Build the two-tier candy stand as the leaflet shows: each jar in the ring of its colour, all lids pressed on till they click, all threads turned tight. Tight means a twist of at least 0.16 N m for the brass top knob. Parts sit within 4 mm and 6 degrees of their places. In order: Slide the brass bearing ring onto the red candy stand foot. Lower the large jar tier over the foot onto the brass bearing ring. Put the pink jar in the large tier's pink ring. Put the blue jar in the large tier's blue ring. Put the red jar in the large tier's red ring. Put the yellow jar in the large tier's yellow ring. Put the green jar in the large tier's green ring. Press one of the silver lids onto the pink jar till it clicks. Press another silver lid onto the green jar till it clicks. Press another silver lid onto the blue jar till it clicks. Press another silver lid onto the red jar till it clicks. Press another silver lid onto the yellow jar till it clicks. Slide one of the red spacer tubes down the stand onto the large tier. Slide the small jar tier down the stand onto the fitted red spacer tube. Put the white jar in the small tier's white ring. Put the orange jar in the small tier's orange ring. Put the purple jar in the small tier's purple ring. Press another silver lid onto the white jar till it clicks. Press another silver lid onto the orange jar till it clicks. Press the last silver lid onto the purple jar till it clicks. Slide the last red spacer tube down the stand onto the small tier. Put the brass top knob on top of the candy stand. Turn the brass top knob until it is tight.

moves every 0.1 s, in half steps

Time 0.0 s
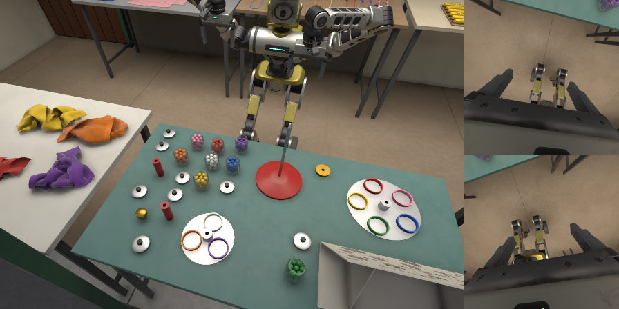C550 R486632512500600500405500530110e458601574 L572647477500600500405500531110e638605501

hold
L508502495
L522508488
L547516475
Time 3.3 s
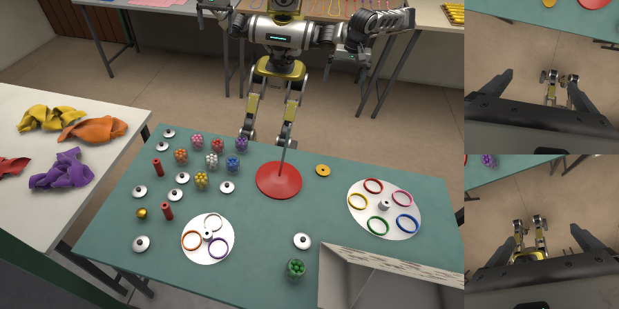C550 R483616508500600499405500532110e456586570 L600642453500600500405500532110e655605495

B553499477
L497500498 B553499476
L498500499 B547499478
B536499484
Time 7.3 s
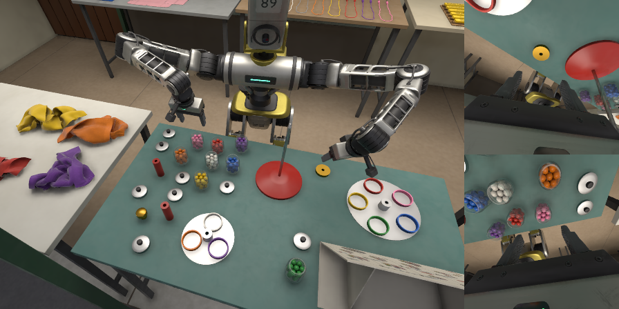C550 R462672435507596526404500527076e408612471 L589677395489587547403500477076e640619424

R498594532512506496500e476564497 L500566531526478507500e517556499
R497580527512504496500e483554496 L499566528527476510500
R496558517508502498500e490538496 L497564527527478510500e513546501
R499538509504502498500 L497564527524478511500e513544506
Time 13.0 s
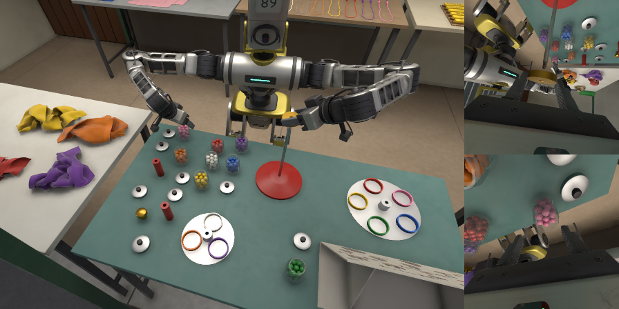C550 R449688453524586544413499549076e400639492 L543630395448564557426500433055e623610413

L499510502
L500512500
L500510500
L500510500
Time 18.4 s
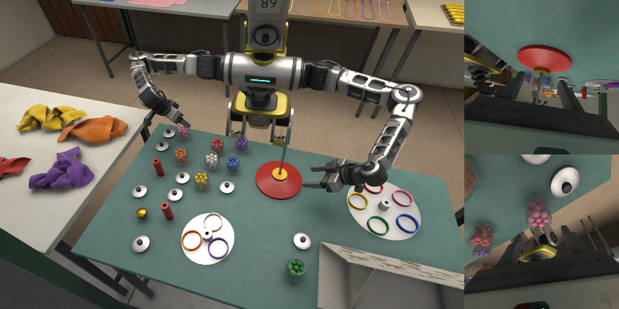C550 R446688455534587537425500567076e402646502 L568689382434564539450500413068e641635420

L587506475500462500500
L586504477500464500500
L584506475500464500500e531506555
L587506475501462498500
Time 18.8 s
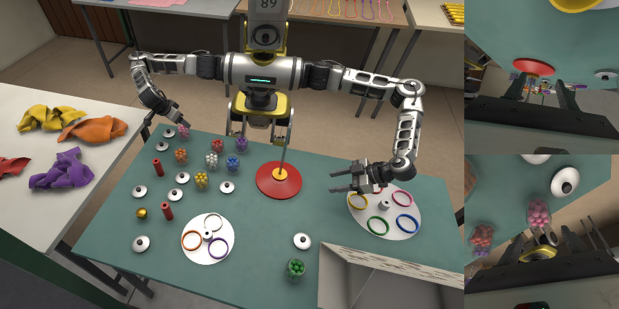C550 R446688455534587537425500567076e402646502 L587690376425564519476500403058e650637433

L588506473501462498500
L587508475498464499500
L587508475498464499500
L590506474500462500500
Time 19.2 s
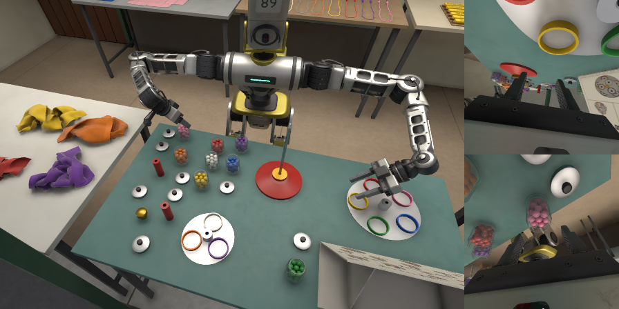C550 R446688455534587537425500567076e402646502 L606691371423564497504500400058e654640443

L590508474500462500500
L589510476500464500500
L581512478500466500500
L569514480500470500500
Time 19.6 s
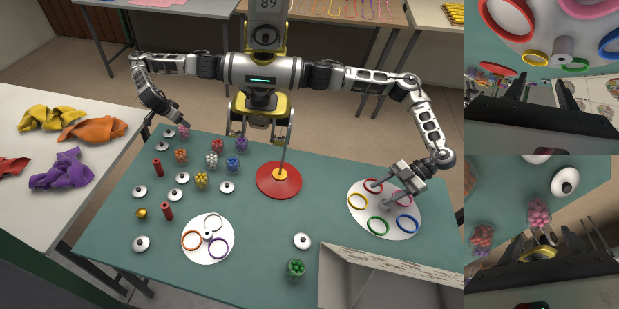C550 R446688455534587537425500567076e402646502 L625693365427564477530500405058e656642448

L549514486500478500500
L529514492501486498500
L512510496
hold
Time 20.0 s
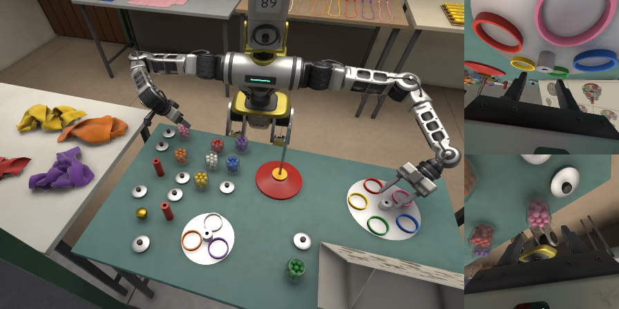C550 R446688455534587537425500567076e402646502 L632696363430565469541500409058e656643449

L500500500
hold
hold
L498516499
L499532497497500501500
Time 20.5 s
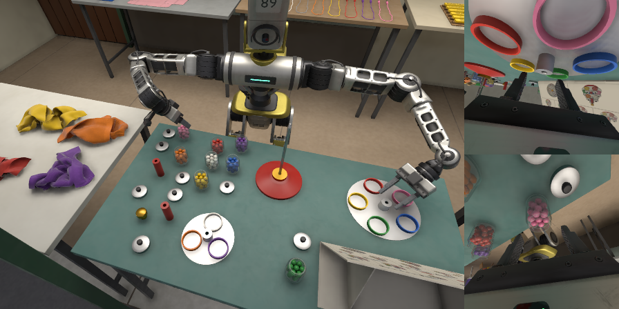C550 R446688455534587537425500567076e402646502 L632698363430565469541500409058e656643449

L501538498
L500530500
L500516500
L500506500
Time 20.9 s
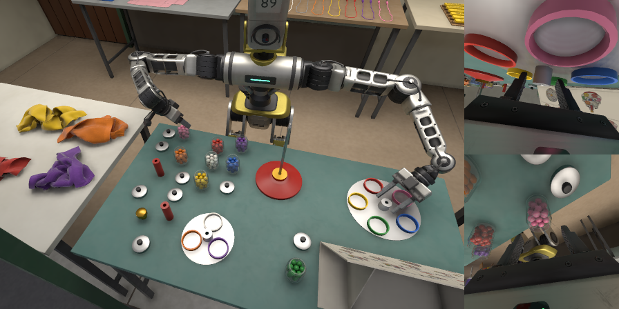C550 R446688455533587537425500567076e402646502 L632703363430564468541499409058e656643447

hold
L500500500500500500467
hold
hold
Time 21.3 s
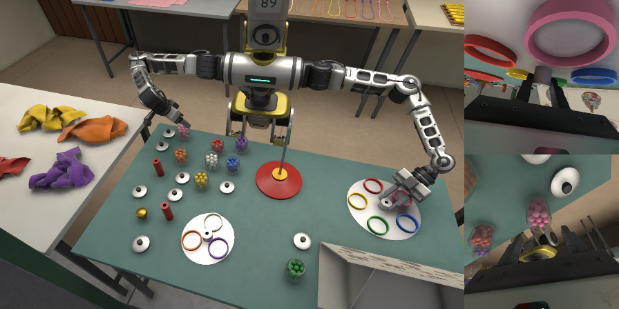C550 R446688455533587537425500567076e402646502 L632704363430564468541499409033e656643447

hold
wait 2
L497482501500496500500
L493462500500492500500
L479436503500484500500
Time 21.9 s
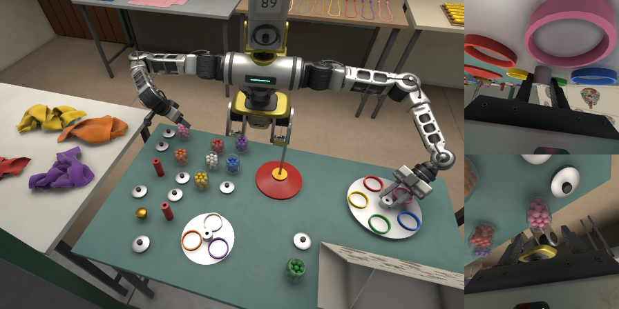C550 R446688455533587537425500567076e402646502 L631699363432565465545500411033e656643450

L465416506499474502500
L455406512499468502500
L451406514499466502500e504520564
L448408514501466503500
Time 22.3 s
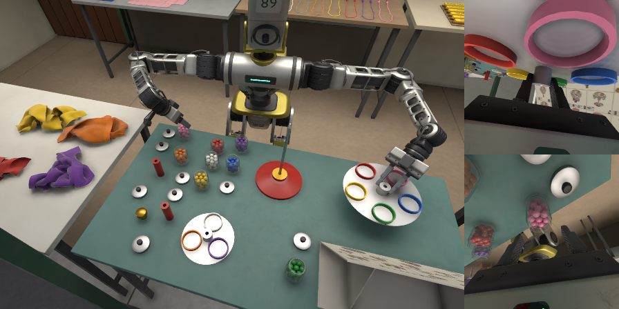C550 R446688455533587537425500567076e402646502 L622680366443565450565499424033e658646464

L448408514501466503500
L448410514501468503500
L448410514499468502500
L447410516499466502500
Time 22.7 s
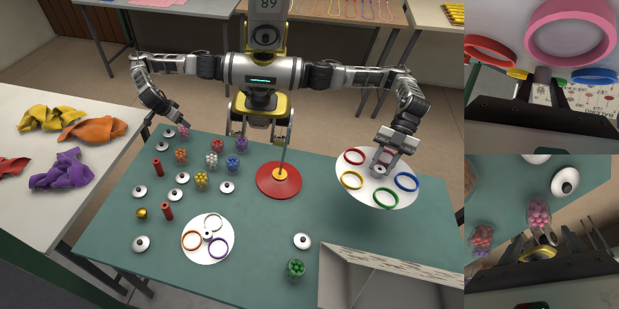C550 R446688455533587537425500567076e402646502 L611661369457564437582499443033e659646469

L447410516501466503500
L447412516501466503500
L445412515499466502500
L442416517499466502500
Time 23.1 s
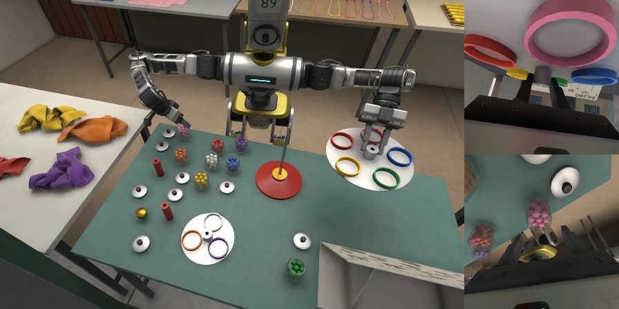C550 R446688455533587537425500567076e402646502 L599642372475564428594499466033e658642459

L437422521499466502500
L430430524499466502500e465438395
L423438524499466502500e450422392
L416450527499466502500e432410395
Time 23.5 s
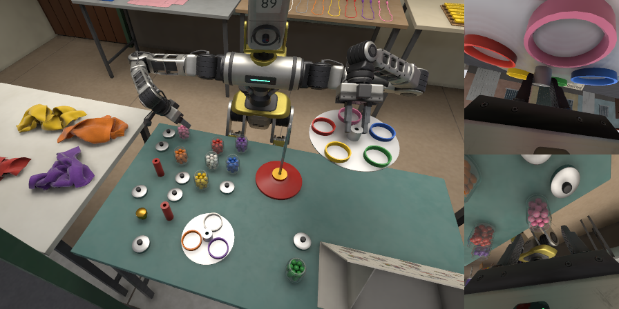C550 R446688455533587537425500567076e402646502 L584628378494564423600499491033e651629437

L412462530502466501500e415404403
L408476534502468501500e402394426
L405488534499468502500e393384456
L406494535497466501500e386378482
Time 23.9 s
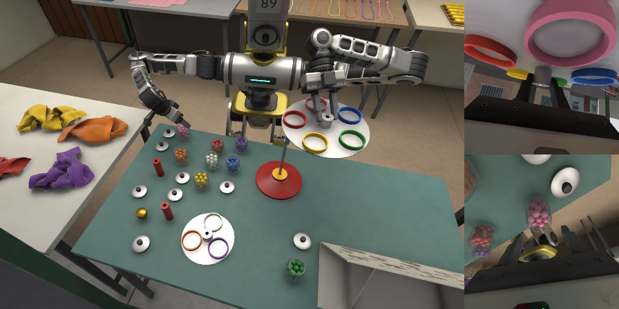C550 R446688455533587537425500567076e402646502 L564624385513564424599500517033e630607421

L408498536500466500500e377382503
L415502533500470500500e381400519
L428506528499474502500e395424528
L449510520499482502500e422448529
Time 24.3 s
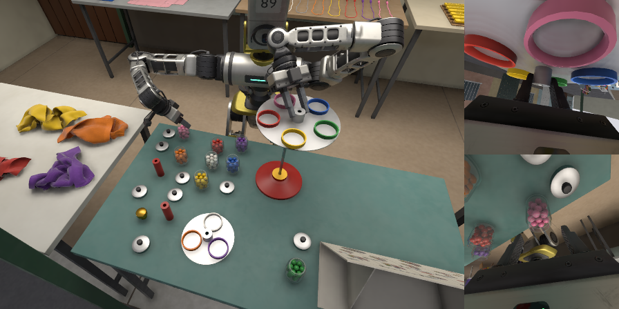C550 R446688455533587537425500566076e402646502 L548625392529564429592500538033e605585424

L469510511500490500500e451466525
L487504506500496500500e476484515
L496500502e494494506
Le499500502
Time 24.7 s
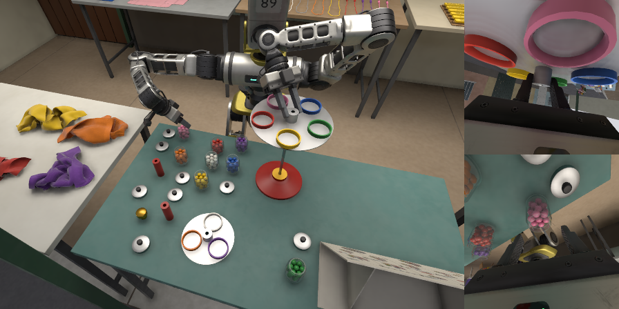C550 R446688455533587537425500567076e402646502 L545626393532564430591500541033e599581428

hold
hold
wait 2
L499500502
L501506503
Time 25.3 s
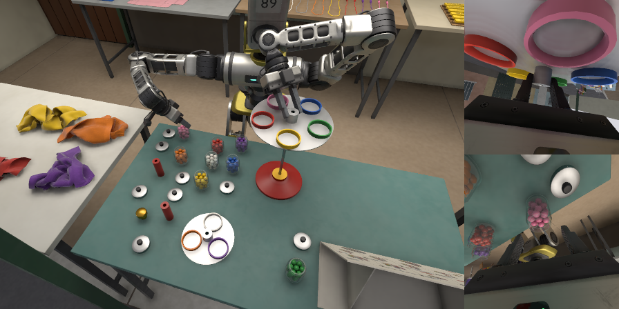C550 R446688455533587537425500567076e402646502 L545626393531564430591500541033e599581428

L501510503
L500510500
L500510500
L500510500
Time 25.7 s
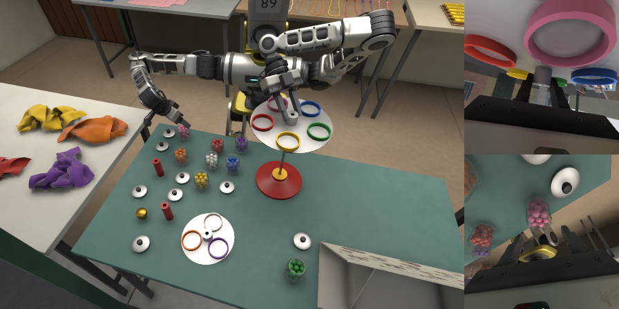C550 R446688455534587537425500567076e402646502 L545629393531564430591500541033e599581427

L499508502
L499508502
L499510502
L500510500
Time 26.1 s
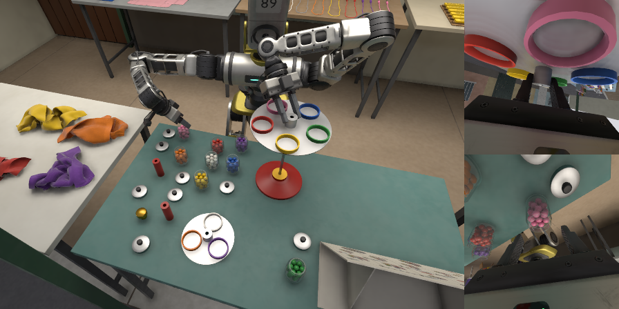C550 R446688455533587537425500567076e402646502 L545631393531564430591500541033e598582426

L500510500
L502510501
L501508503
L499506502
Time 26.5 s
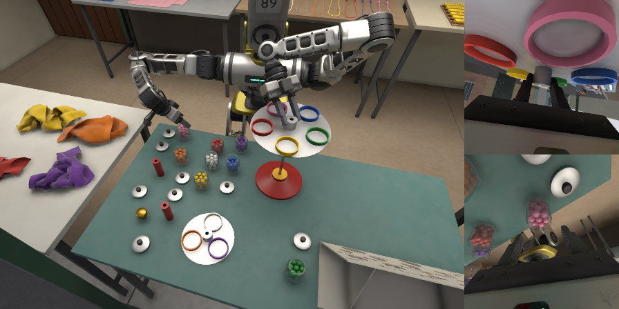C550 R446688455533587537425500567076e402646502 L545634393531564430591500541033e598582425

hold
L500500500
hold
hold
R502514501 L502516501
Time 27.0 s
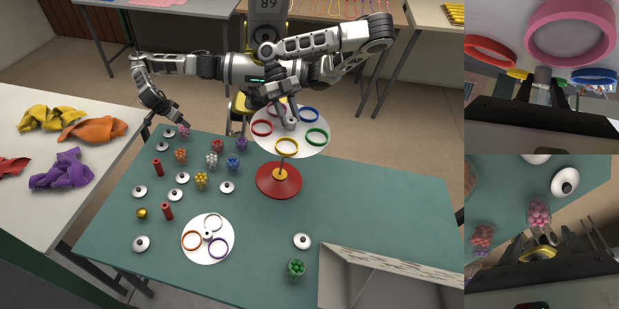C550 R446688455534587537425500567076e402646502 L545634393531564430591500541033e598582425

R502530501502500501500 L502540501
R499544502 L500568500
R500550500 L500588500
R500542500 L502598501e461520468
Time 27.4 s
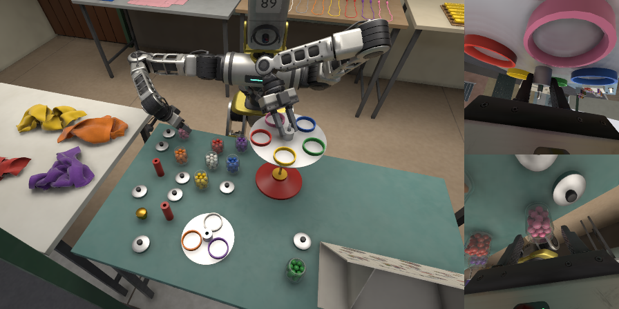C550 R446696456533586538425500567076e402646502 L545648393531564430591500541033e593585420

R500528500499500502475 L502600501e455524467
L502600501e451532462
R502504501 L502600501e448540460
L502600501e444546462
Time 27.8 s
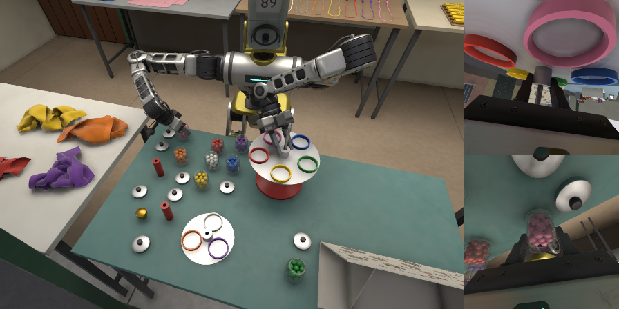C550 R446700455533587538425499567055e402645502 L545669393531564430591500541033e583592412

L502598501e444552465
R500500500500500500494 L502590501e449554468
L502574501e458550473
L502552501e470536483
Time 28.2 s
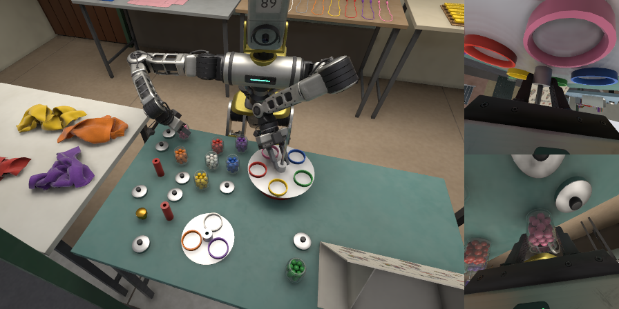C550 R446700455533587538425499567055e402645502 L545689393531564430591500541033e572603405

L502534501e479526492
L502516501e490512496
hold
hold
L500498500
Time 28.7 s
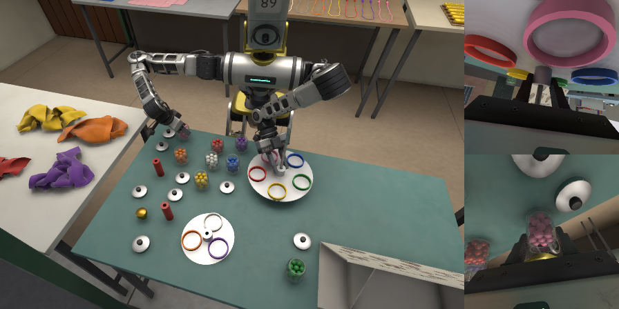C550 R446700455533587538425499567055e402645502 L545693393531564430591500541033e570606404

L500498500500500500500
hold
hold
L500500500500500500513
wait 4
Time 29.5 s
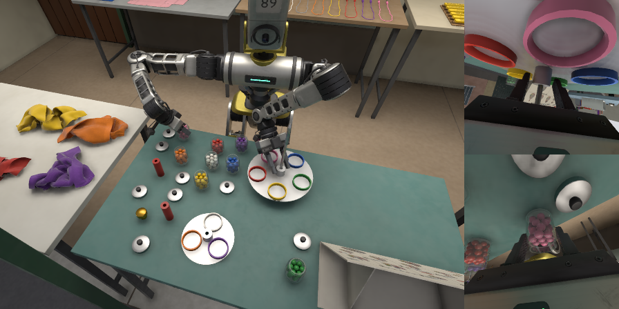C550 R446700455533587537425499567055e402646502 L545693393531564430591500541046e570606404

R502488501 L496490510
R502470501 L493476522
R509442496 L487460535500498500500
R520420491 L478448543502498501500
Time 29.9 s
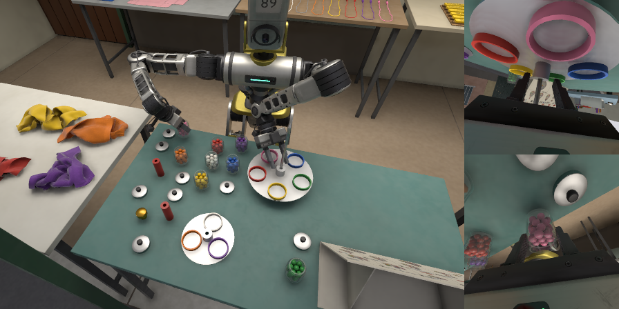C550 R447694455533587537426499567055e402645502 L543688397532564430591500541046e569603406

R540418483 L455454533511500505500
R561426475 L429468514521500508500
R578444467 L411484486526500512500
R589464461 L408496465529500514500
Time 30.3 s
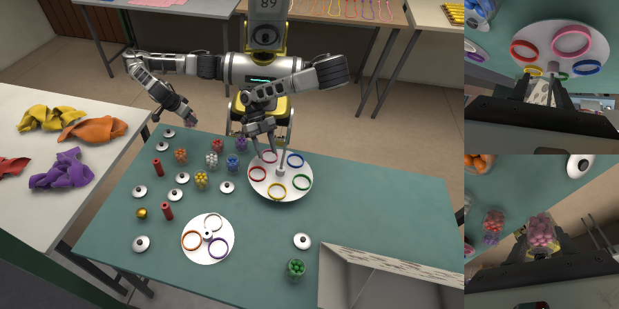C550 R459678450532587537425499566055e400637488 L529681401528574439591500541046e569602407

R595480459499500497500e517434399 L433500438531500515500
R598490458 L468500413531500515500
R598496458 L505500403531500515500
R599500456 L528502404528500515500
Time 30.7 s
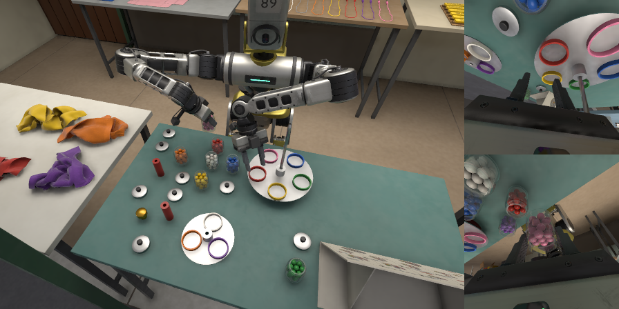C550 R479675442532587538425499566055e405624466 L521681385520589458591499542046e578608402

R597502455e556460398 L552500415528500515500
R599500456e567462403 L571498429529502514500
R599500456e572472409 L587498449531502515500
R597502455e577480416 L596498464529500514500
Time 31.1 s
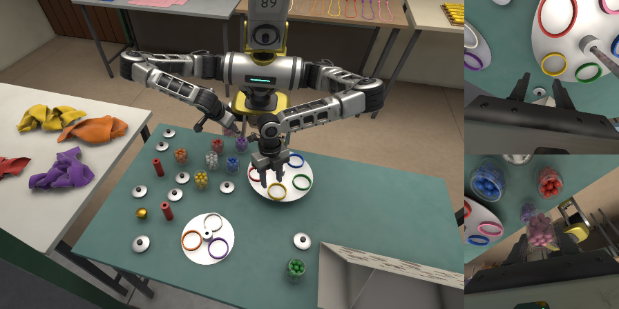C550 R500675432532587538425499566055e419616444 L535680369510597479591500541046e598615400

R597502455e582486424 L592498475527500513500
R597502455e585492430 L580496482524500511500
R596504457e587498437 L562498488519500507500
R596510457e588502444 L543498492513500506500
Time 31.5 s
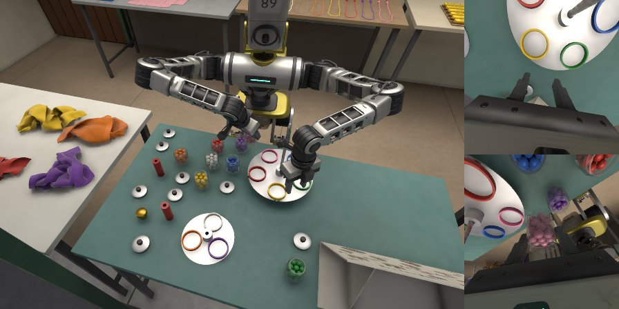C550 R521676423532587538425499566055e437614429 L552680365501600497591500541046e613620403

R587518460e582510453 L521500497
R574522466e571516462 L506500499
R549526475e548516476
R526526486
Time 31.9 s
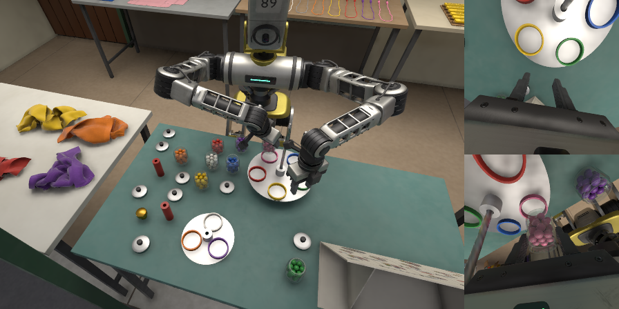C550 R536680417532587538425499566055e453617421 L555680364500600500591500541046e615621403

R509518494
hold
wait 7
L501500498
hold
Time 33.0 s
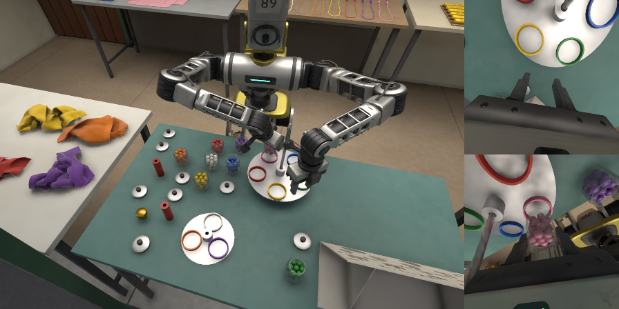C550 R538682416533587537425500566055e454618420 L555680364500600500591500541046e615621403

hold
R498508499
R499518497
R498524499
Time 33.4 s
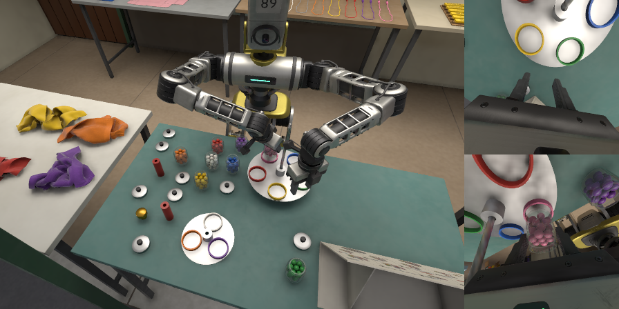C550 R537685415533587537425500566055e454619419 L555680364500600500591500541046e615621403

R498522499
R500518500
R500516500
hold
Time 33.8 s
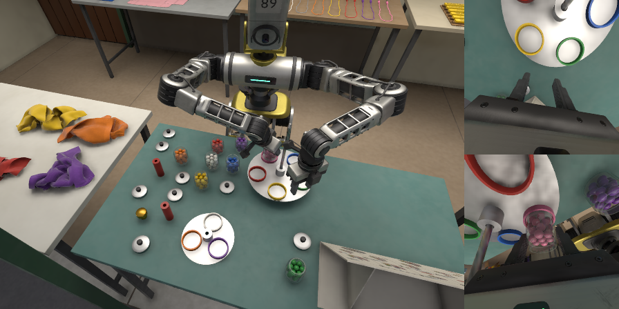C550 R537689415533587537425500566055e454621419 L555680364500600500591500541046e615621403

hold
R500500500
hold
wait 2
R500500500500500500513
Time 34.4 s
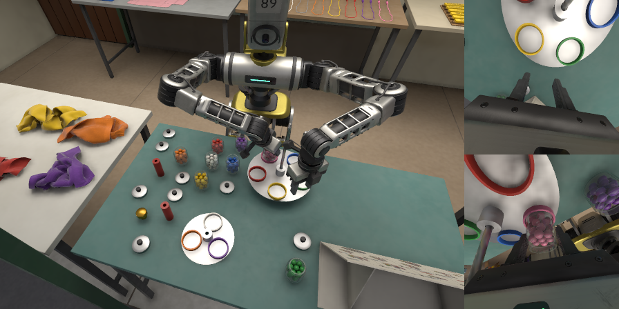C550 R537689415533587537425500566055e454621419 L555680364500600500591500541046e615621403

hold
hold
hold
R500490500
R500474500
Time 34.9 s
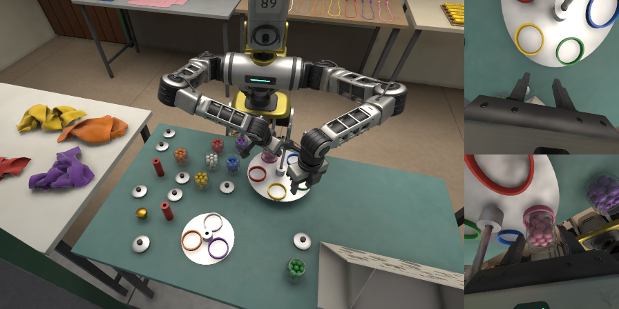C550 R537688416533587537425500566068e454621419 L555680364500600500591500541046e615621403

R498452499
R494430501e490464515
R480420509e475456524
R456420521e452460534
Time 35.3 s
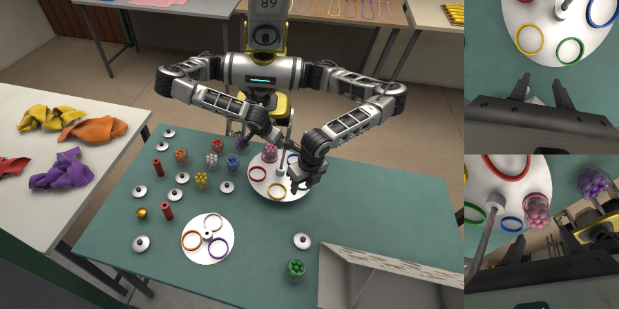C550 R535675416533587537425500566068e451614422 L555680364500600500591500541046e615621403

R435422527e434466544 L491502504500498500530
R426426531e430472550 L474502507500494500500
R425428533e432476554 L452504517500490500500
R424430534e435482558 L427506525500484500500
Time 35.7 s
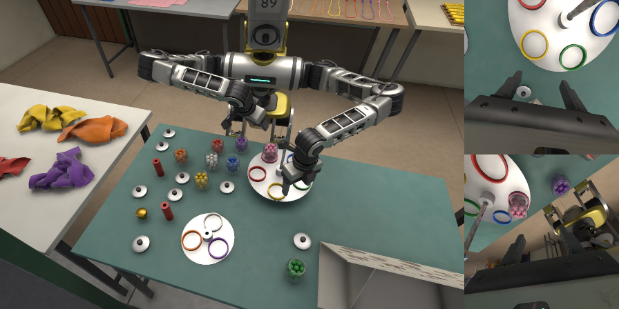C550 R521659423533587537425500567068e437608433 L550680366500600500589500545076e612620402

R424430534e438486560 L411508536500480500500
R422432533e442490561 L407510545500480500500
R422430533e447494561 L409510554500478500500
R424430534e452498560 L413510558502478501500
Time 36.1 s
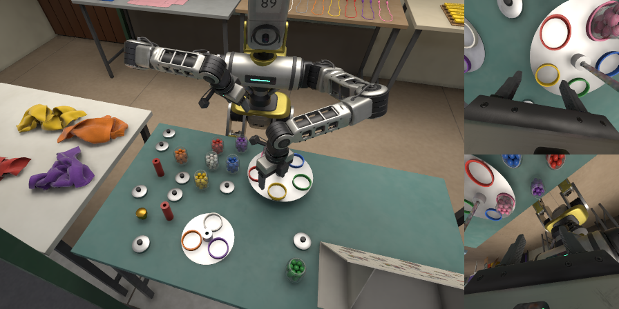C550 R504643430533587537425500567068e424605446 L530682375501600500581500558076e598618398

R424432534e456502558 L416510565502478501500
R425432533e462504556 L422510571500478500500
R426434531e469504552 L427510577500478500500
R434440529e475504543 L432510580500478500500
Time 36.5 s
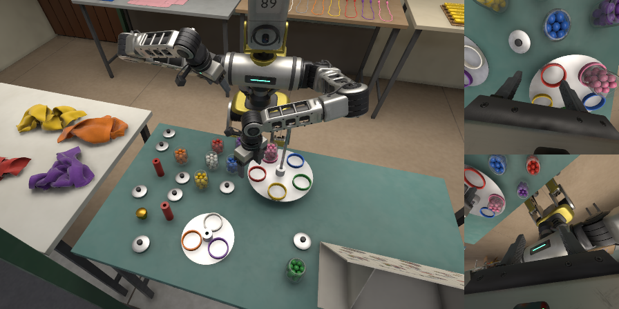C550 R488629438533587537425500567068e416606459 L513685390501600500571499570076e584616398

R448452522e483502530 L437512576499478502500
R465468514e490502520 L443514568501482503500
R481482507 L456516550502486501500
R492492502 L472516532502490501500
